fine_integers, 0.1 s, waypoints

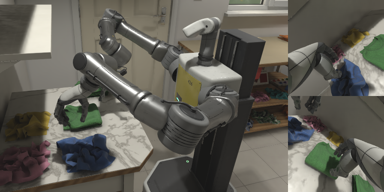R 541 -86 890, 12 0 -99, 99 2 12, 52, tips 13 17 134, 25 85 135, 7 86 135, -11 86 131. L 635 128 942, -2 0 -100, -98 19 2, 39, tips 14 -23 134, 25 -78 135, 7 -78 135, -12 -79 132. Base. Camera 657 901 1457, -30 -82 -49, -95 31 5
54096,-8638,88999,21404,21809,1246,5235,1305,1678,13388,2479,8507,13521,677,8557,13524,-1125,8585,13138,63498,12800,94183,19955,-24089,-134,3883,1405,-2312,13420,2458,-7792,13536,654,-7838,13516,-1156,-7860,13152,0,0,0

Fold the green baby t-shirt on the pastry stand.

52865,-7113,87048,21446,21474,1509,5362,1315,1544,13389,2476,8577,13523,673,8585,13520,-1120,8626,13141,63193,13844,94376,19993,-24076,-127,3867,1433,-2284,13424,2455,-7798,13534,650,-7787,13512,-1153,-7867,13148,-7,0,0
